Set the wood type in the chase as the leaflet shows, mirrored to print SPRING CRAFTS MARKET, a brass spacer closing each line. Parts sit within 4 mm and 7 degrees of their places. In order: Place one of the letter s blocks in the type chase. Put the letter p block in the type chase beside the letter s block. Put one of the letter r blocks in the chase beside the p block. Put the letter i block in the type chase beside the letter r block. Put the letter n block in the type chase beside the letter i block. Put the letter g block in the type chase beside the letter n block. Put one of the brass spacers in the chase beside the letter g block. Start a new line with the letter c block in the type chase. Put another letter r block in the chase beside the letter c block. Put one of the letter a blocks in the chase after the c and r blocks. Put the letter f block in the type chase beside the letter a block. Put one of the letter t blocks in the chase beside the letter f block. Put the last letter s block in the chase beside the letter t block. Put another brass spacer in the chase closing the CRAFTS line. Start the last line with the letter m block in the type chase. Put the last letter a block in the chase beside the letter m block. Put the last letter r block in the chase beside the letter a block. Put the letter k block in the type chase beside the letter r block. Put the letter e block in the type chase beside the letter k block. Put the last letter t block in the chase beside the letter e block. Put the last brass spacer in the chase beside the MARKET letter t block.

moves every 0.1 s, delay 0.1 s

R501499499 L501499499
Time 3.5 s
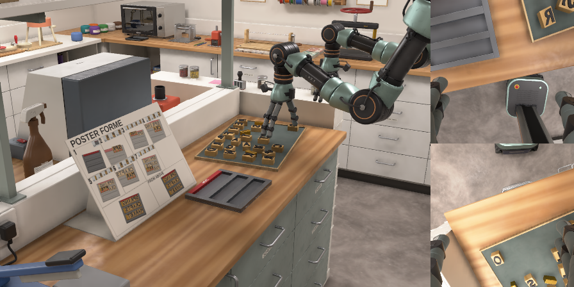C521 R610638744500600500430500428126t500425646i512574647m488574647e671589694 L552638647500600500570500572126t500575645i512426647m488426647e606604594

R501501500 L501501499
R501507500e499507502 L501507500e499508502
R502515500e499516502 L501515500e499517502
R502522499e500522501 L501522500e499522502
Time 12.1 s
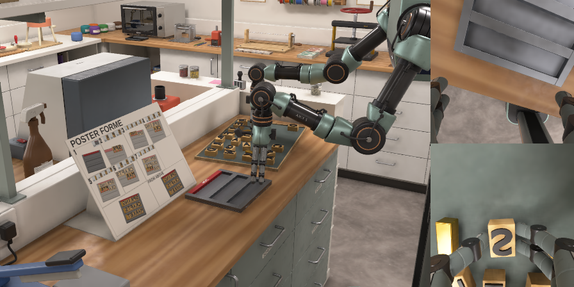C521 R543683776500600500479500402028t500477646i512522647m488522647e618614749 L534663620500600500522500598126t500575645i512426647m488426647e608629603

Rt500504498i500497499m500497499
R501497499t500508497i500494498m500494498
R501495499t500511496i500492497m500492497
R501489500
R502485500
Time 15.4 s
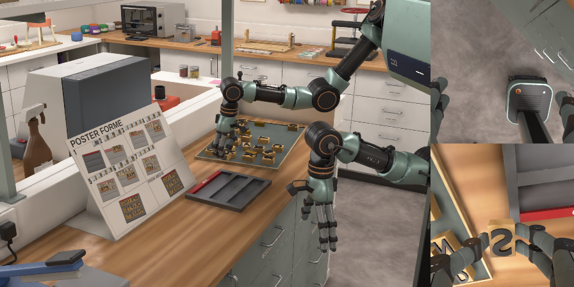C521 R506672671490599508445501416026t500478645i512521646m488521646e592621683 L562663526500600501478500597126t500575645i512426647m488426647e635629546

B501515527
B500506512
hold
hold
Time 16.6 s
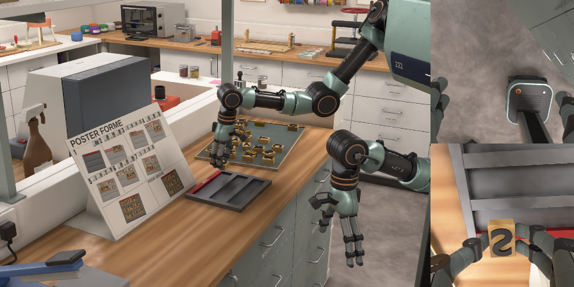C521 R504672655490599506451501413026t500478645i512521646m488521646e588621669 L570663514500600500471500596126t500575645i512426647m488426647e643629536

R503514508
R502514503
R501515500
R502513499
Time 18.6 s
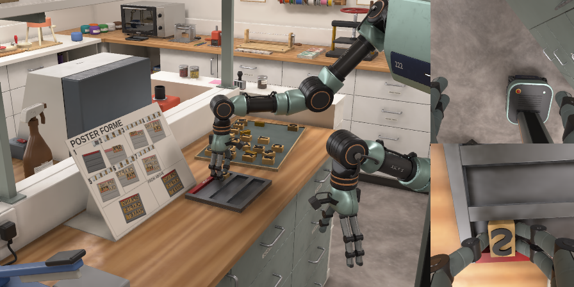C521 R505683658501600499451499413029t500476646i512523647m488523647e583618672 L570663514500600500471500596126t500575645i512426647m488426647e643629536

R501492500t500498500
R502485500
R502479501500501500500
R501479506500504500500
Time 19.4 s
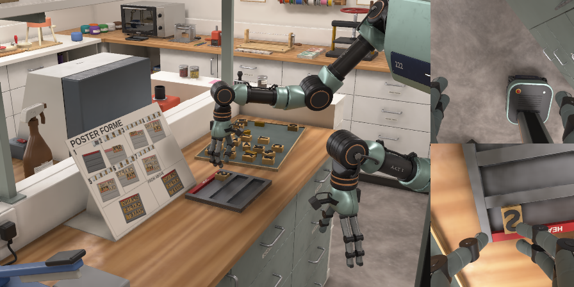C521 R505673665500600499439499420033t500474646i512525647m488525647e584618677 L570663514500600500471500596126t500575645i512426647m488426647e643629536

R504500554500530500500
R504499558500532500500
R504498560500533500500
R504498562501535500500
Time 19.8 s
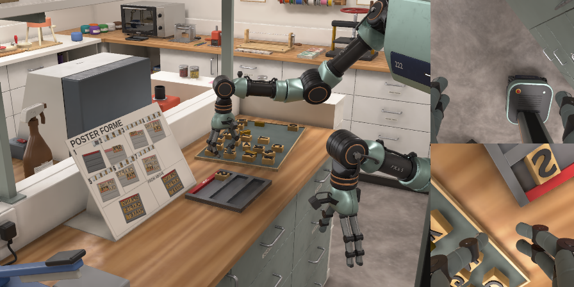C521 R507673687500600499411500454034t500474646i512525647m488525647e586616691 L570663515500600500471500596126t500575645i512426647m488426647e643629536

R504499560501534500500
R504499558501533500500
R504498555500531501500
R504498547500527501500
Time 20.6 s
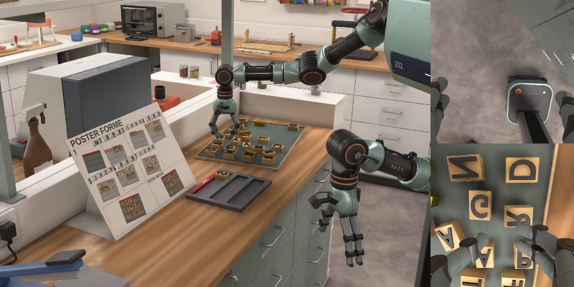C521 R509673728500600500405500530034t500474646i512525647m488525647e587605712 L570663515500600500471500596126t500575645i512426647m488426647e643629536

hold
hold
R502499499
hold
B500496500
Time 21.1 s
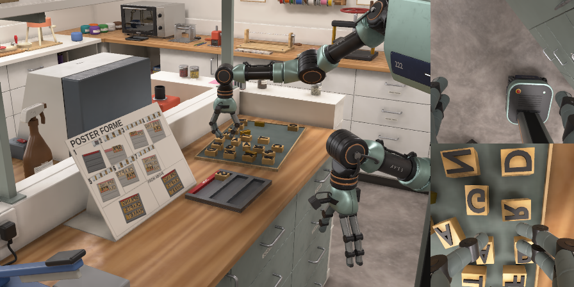C521 R509673729500600500406500533034t500474646i512525647m488525647e587604713 L570663515500600500471500596126t500575645i512426647m488426647e643629536

B500484501
B501470501
B501463501
B501469500
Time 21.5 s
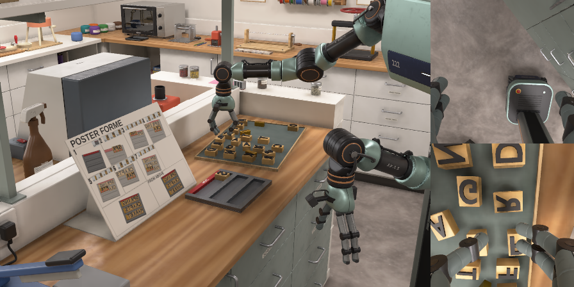C521 R507672735500600501405500533034t500474646i512525647m488525647e585604718 L568663521500600501471499596126t500575645i512426647m488426647e641629542

B500484500
hold
hold
hold
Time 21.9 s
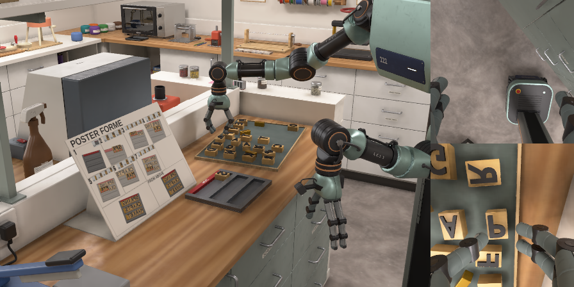C521 R504674744500600500406500533034t500474646i512525647m488525647e582604727 L565662530500600499471501596126t500575645i512426647m488426647e638629550

hold
hold
hold
hold
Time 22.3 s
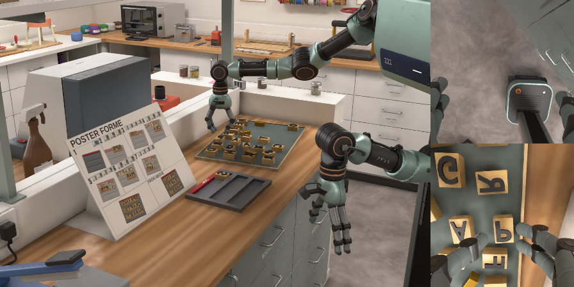C521 R504673742500600500405500533034t500474646i512525647m488525647e582604726 L566663528500600500471500596126t500575645i512426647m488426647e639629549

hold
hold
hold
R502505501500499500500t500498500i500502500m500502500
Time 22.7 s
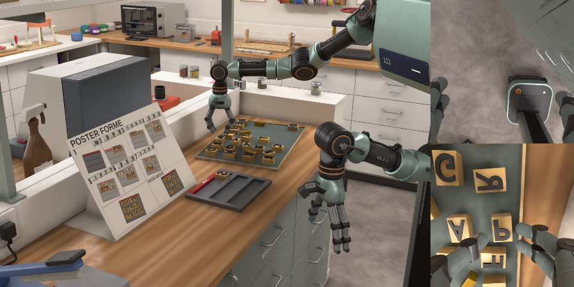C521 R504673742500600500405500533034t500474646i512525647m488525647e582604726 L566663528500600500471500596126t500575645i512426647m488426647e638629550

R501511502
R501514500500499500500
R501513499 L501499500
R502510499
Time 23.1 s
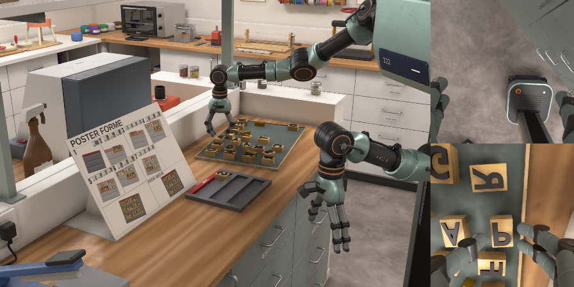C521 R504678743500600500405500531037t500472646i512526647m488526647e581605724 L566663528500600500471500596126t500575645i512426647m488426647e638629550

R502506499
R502503500
hold
hold
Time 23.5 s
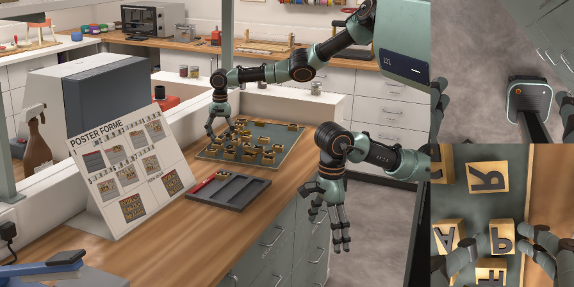C521 R505681742500600500405500531037t500472646i512526647m488526647e580605723 L566663528500600500471500596126t500575645i512426647m488426647e638629550

R501498499
Rt500505500i500495500m500495500
R501499499t500506500i500494500m500494500
Rt500506500
Rt500506500i500494500m500494500
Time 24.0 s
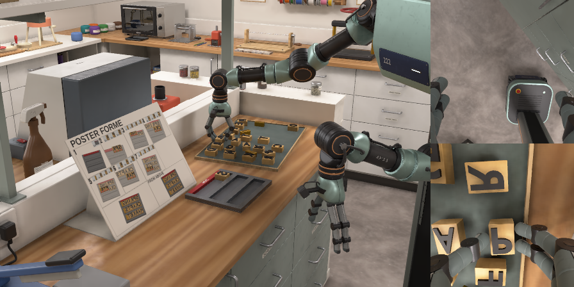C521 R504681742500600500405500531029t500476646i512523647m488523647e580605722 L566663528500600500471500596126t500575645i512426647m488426647e638629550

Rt500502499i500499499m500499499
Rt500505498i500496499m500496499
Rt500509497i500494498m500494498
R502497499t500511496i500492497m500492497
R502494499
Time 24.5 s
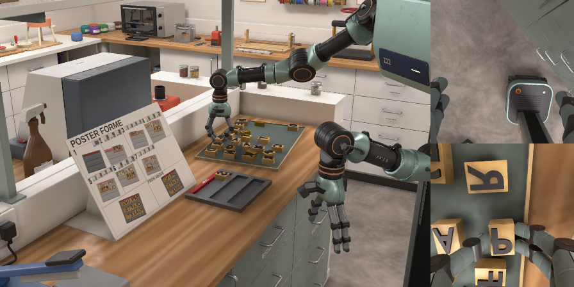C521 R504681742500600500405500531026t500478646i512521647m488521647e580605722 L566663528500600500471500596126t500575645i512426647m488426647e638629550

R502488500i500491498m500491498
R502484500i500492498m500492498
R501482500
R501482498
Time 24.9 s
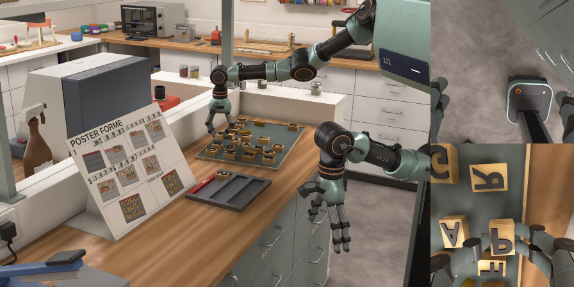C521 R505677742500600500405500531025t500479645i512521647m488521647e581605724 L566663528500600500471500596126t500575645i512426647m488426647e638629550

R501484494500498500500
R501488487500495500500
R501493477500491500500
R500496467501487500500
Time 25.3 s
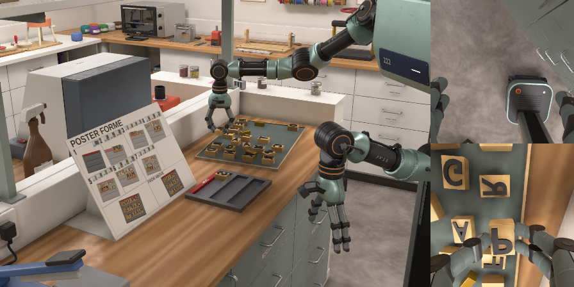C521 R504671739500600500404500527025t500479645i512521647m488521647e583605726 L566663528500600500471500596126t500575645i512426647m488426647e638629550

R499498455502482500500
R498499446502478500500
R499500441502476500500
R499499439502475500500
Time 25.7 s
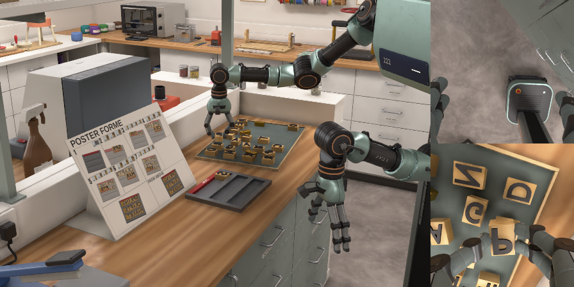C521 R503671719500600503400500499025t500479645i512521647m488521647e583611719 L566663528500600500471500596126t500575645i512426647m488426647e638629550

R498499439502476500500
R498499439502476501500
R498499438502475501500
R499499439502475501500
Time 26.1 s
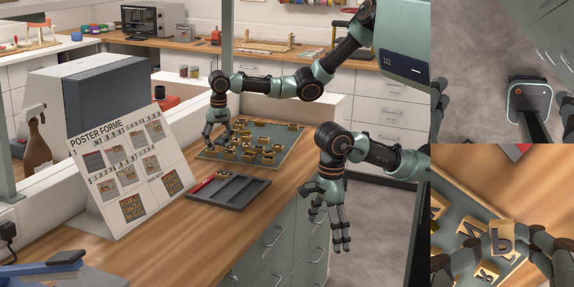C521 R502671693497600506407500463025t500479645i512521647m488521647e582617703 L566663528500600500471500596126t500575645i512426647m488426647e638629550

R499498439502475501500
R498499438502475502500
R498499441501476502500
R499499445501477502500
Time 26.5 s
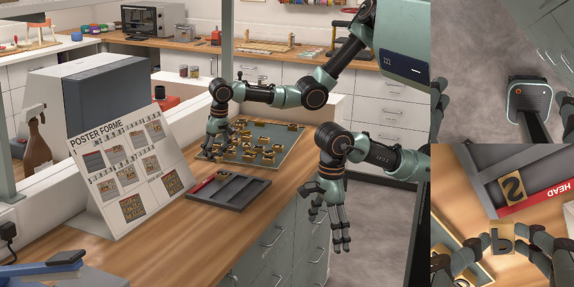C521 R500671667493600507426500432025t500479645i512521647m488521647e582620684 L566663528500600500471500596126t500575645i512426647m488426647e638629550

R499500454501480501500
R500499462501484501500
R500499475500490501500
R500499483500493501500
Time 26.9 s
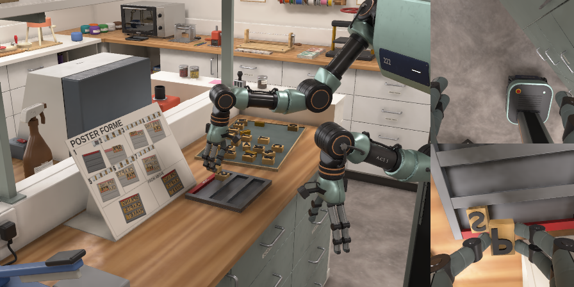C521 R499671649490599507447500415025t500479645i512521647m488521647e581618669 L566663528500600500471500596126t500575645i512426647m488426647e638629550

R500499492
hold
hold
hold
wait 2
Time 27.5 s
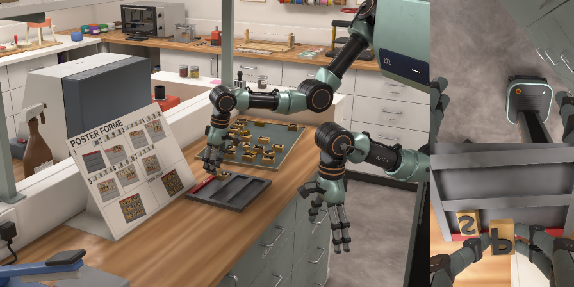C521 R499671646489599506451500413025t500479645i512521647m488521647e581617666 L566663528500600500471500596126t500575645i512426647m488426647e639629550

R501499502
hold
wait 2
R503502501499499500500
R503506502498499500500
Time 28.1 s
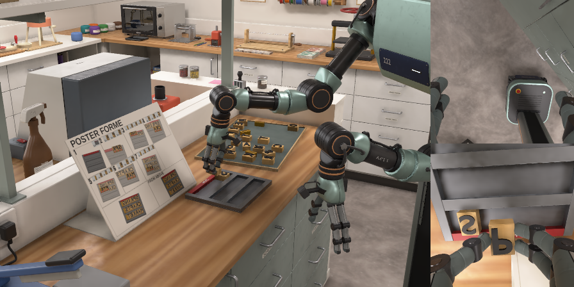C521 R499671646489599506451500413025t500479645i512521647m488521647e581617667 L566663528500600500471500596126t500575645i512426647m488426647e639629550

R503511502
R502514501
R501514500
R501512500
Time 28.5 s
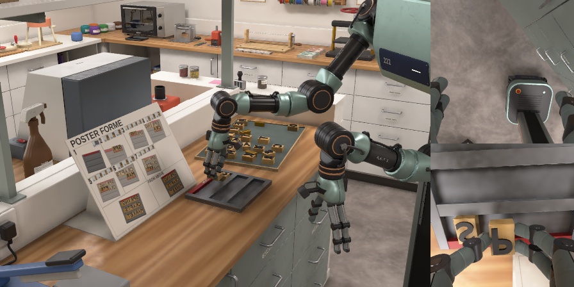C521 R500677646489599504451499413025t500479645i512521647m488521647e582618668 L566663528500600500471500596126t500575645i512426647m488426647e638629550

R502507500
R503503499499500499500
R501502500497500496500
R499503502495500492500
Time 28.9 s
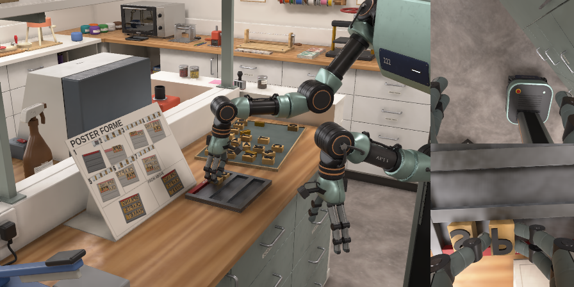C521 R500680646490599503451498413025t500479645i512521647m488521647e582618668 L566663528500600500471500596126t500575645i512426647m488426647e638629550

R500504505496500492500
R503503507497500495500
R505501509
R507500510
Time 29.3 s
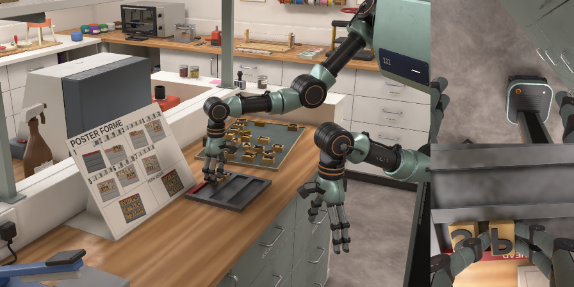C521 R500682647499600498451498413025t500479645i512521647m488521647e577614670 L566663528500600500471500596126t500575645i512426647m488426647e638629550

R506498509
R505499507
R502499504
hold
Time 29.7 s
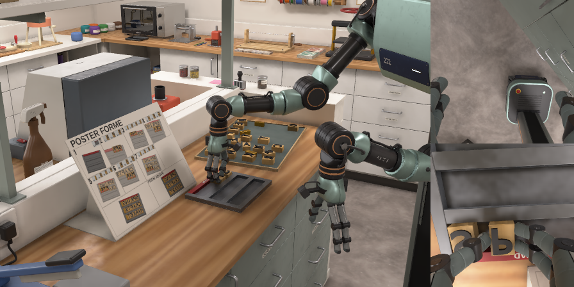C521 R502682651500600498451498413025t500479645i512521647m488521647e579617672 L566663528500600500471500596126t500575645i512426647m488426647e639629550

hold
hold
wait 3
R501498499
hold
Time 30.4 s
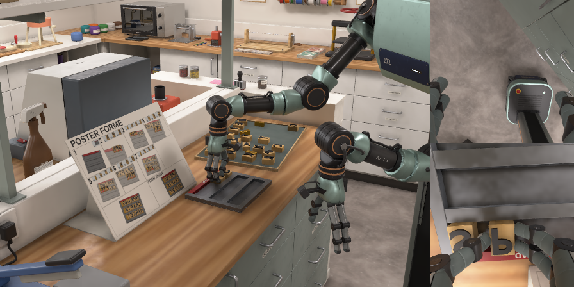C521 R502682651500600498451498413025t500479645i512521647m488521647e579617673 L566663528500600500471500596126t500575645i512426647m488426647e638629550

hold
hold
Rt500505499i500495499m500496499
R502498501t500499500i500499500m500499500
Rt500498500i500502500m500502500
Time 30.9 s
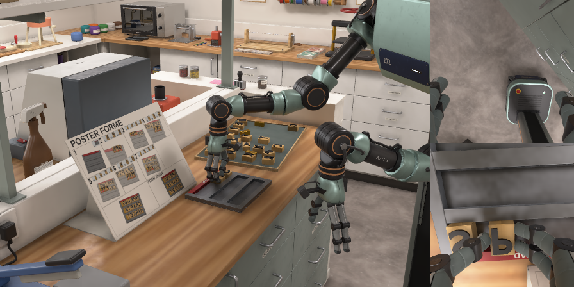C521 R502682651500600498451498413026t500478646i512521647m488521647e579617673 L566663528500600500471500596126t500575645i512426647m488426647e638629550

R501498501t500498500i500503500m500503500
R501496500t500498500i500504500m500504500
R501492500
R501485500
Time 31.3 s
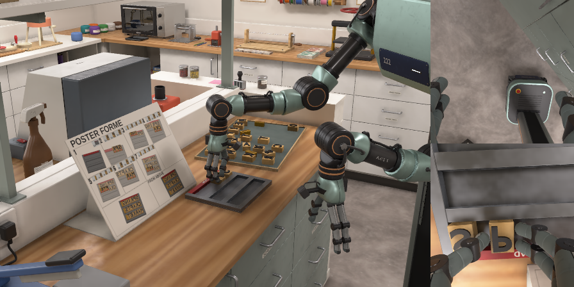C521 R502681651500600498451498413032t500475646i512524647m488524647e579617673 L566663528500600500471500596126t500575645i512426647m488426647e638629550

R502479501500501500500t500499500
R503479504500504500500
R505483508500509500500
R508490513501516500500
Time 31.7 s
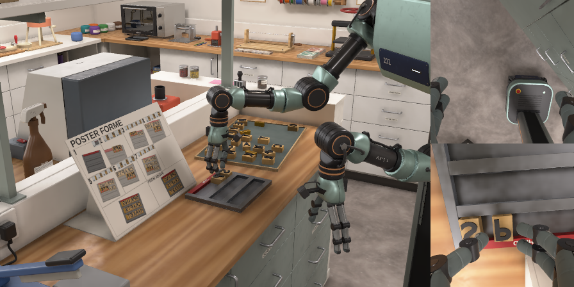C521 R502674651499600498449498414034t500474646i512525647m488525647e580618673 L566663528500600500471500596126t500575645i512426647m488426647e638629550

R512496518501523499500
R516500525500531499500
R518500530500538500500
R519500533500541500500
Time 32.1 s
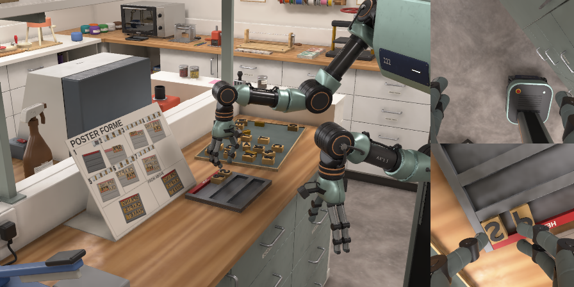C521 R508672660499600499420499440034t500474646i512525647m488525647e584621679 L566663528500600500471500596126t500575645i512426647m488426647e638629550

R520499532500541500500
R520500532500541500500
R519500532501541500500
R520500532501542499500
